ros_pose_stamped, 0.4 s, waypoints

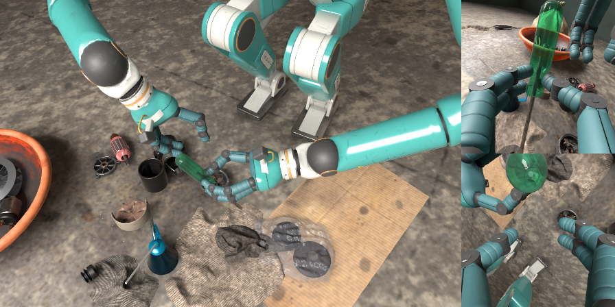R 483 -19 296, -28 39 -88, 50 -72 -48, 50, tips 0 -34 145, 12 33 146, -12 33 146. L 514 49 255, 56 -80 -20, -79 -59 17, 13, tips 0 13 145, 12 -14 146, -12 -20 146. Camera 828 325 846, -51 -36 -78, -54 84 -4
right_pose: {position: {x: 0.4827, y: -0.0187, z: 0.2960}, orientation: {x: -0.925, y: -0.288, z: 0.076, w: 0.237}}
right_gripper: {position: 0.0496}
right_thumb: {thumb_x: 0.0000, thumb_y: -0.0340, thumb_z: 0.1454}
right_index: {index_x: 0.0115, index_y: 0.0328, index_z: 0.1465}
right_middle: {middle_x: -0.0115, middle_y: 0.0328, middle_z: 0.1464}
left_pose: {position: {x: 0.5144, y: 0.0487, z: 0.2550}, orientation: {x: 0.716, y: -0.297, z: 0.533, w: 0.339}}
left_gripper: {position: 0.0126}
left_thumb: {thumb_x: 0.0000, thumb_y: 0.0128, thumb_z: 0.1445}
left_index: {index_x: 0.0115, index_y: -0.0137, index_z: 0.1463}
left_middle: {middle_x: -0.0115, middle_y: -0.0202, middle_z: 0.1458}

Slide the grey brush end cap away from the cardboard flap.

right_pose: {position: {x: 0.4935, y: -0.0113, z: 0.2949}, orientation: {x: -0.925, y: -0.288, z: 0.076, w: 0.237}}
right_thumb: {thumb_x: 0.0000, thumb_y: -0.0334, thumb_z: 0.1452}
right_index: {index_x: 0.0115, index_y: 0.0327, index_z: 0.1464}
right_middle: {middle_x: -0.0115, middle_y: 0.0327, middle_z: 0.1462}
left_pose: {position: {x: 0.5146, y: 0.0486, z: 0.2553}, orientation: {x: 0.716, y: -0.298, z: 0.533, w: 0.339}}
left_gripper: {position: 0.0000}
left_thumb: {thumb_x: 0.0000, thumb_y: -0.0042, thumb_z: 0.1365}
left_index: {index_x: 0.0115, index_y: 0.0003, index_z: 0.1403}
left_middle: {middle_x: -0.0115, middle_y: -0.0071, middle_z: 0.1418}
